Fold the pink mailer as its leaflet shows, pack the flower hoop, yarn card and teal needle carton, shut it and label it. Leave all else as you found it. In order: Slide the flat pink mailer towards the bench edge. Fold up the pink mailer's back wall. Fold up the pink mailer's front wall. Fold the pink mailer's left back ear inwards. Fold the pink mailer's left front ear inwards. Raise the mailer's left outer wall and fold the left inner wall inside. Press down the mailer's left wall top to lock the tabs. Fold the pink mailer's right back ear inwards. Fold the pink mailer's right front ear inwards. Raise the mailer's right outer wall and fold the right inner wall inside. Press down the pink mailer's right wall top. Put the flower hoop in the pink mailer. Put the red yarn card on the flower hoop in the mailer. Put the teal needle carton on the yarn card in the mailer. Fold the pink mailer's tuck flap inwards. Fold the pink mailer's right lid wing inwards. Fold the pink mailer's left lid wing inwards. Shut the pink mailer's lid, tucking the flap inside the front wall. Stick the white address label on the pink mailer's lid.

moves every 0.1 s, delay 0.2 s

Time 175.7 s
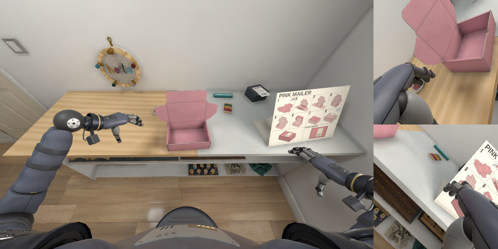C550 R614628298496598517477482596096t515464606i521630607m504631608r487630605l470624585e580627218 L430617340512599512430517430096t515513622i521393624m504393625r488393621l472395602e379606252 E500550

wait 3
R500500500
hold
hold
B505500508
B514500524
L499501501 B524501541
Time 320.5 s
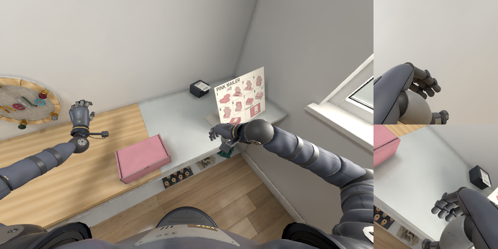C550 R530620327500600500449500586046t515516624i521577625m504577625r488578621l472580609e617590273 L367615377470542585504590457034t515477625i521429625m504429625r488428621l472426609e365580261 E500550

L500500500 B516499421
B516499423
B515499426
B514499431
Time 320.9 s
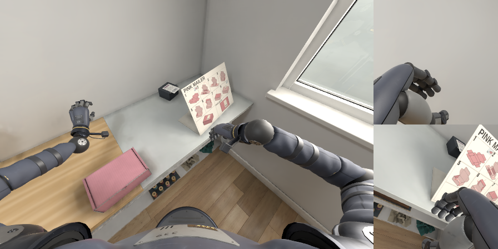C550 R530620327500600500449500586046t515516624i521577625m504577625r488578621l472580609e617590273 L367615377470542585504590457034t515477625i521429625m504429625r488428621l472426609e365580261 E500550

B513499436
B512499441
B511499447
B509499455
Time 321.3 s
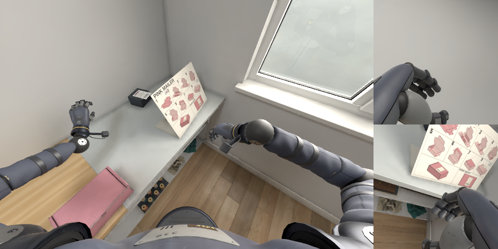C550 R530620327500600500449500586046t515516624i521577625m504577625r488578621l472580609e617590273 L367615377470543585504590457034t515477625i521429625m504429625r488428621l472426609e365580259 E500550

R499499500 L499500499 B508499462
B506499469
L499499498 B505499477
L499499498 B503499486
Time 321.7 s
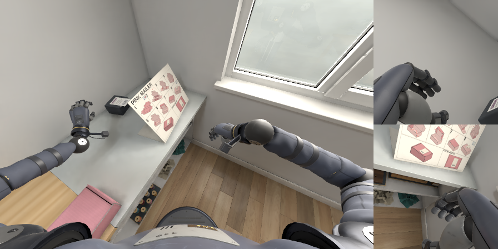C550 R530619327500600500449500586046t515516624i521577625m504577625r488578621l472580609e615590275 L367615376470542585504590457034t515477625i521429625m504429625r488428621l472426609e364580256 E500550

R499500500 L498500498 B501499494
hold
hold
hold
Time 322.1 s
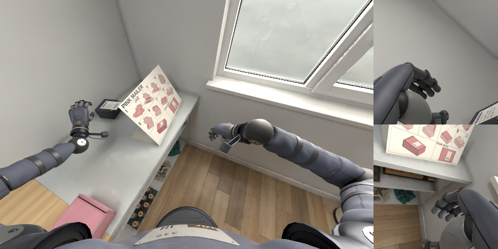C550 R530620327500600500449500586046t515516624i521577625m504577625r488578621l472580609e615591275 L366615376470542585504590457034t515477625i521429625m504429625r488428621l472426609e364580255 E500550

hold
L513511507 B500500500
L525522514500501500500
L529526517
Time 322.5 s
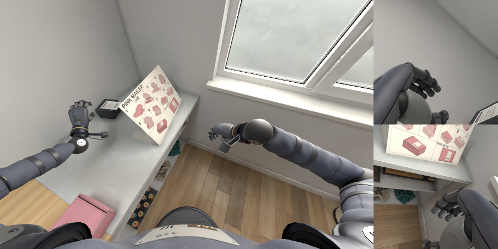C550 R530620327500600500449500586046t515516624i521577625m504577625r488578621l472580609e615591276 L366615376470542585504590457034t515477625i521429625m504429625r488428621l472426609e365582257 E500550

L528524517
L528524517500501500500
L525524517
L515520519
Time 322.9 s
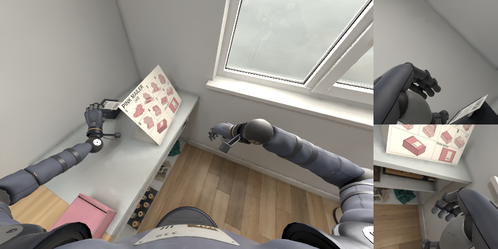C550 R530620327500600500449500586046t515516624i521577625m504577625r488578621l472580609e615591276 L381628385471542586503590457034t515477625i521429625m504429625r488428621l472426609e373594265 E500550

L504517521
L498515523
L498514521
L499508513
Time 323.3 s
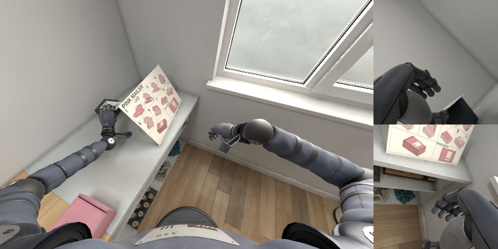C550 R530619327500600500449500586046t515516624i521577625m504577625r488578621l472580609e615591276 L384636394471542586503590457034t515477625i521429625m504429625r488428621l472426609e383600274 E500550

L500502504
hold
hold
L498500505
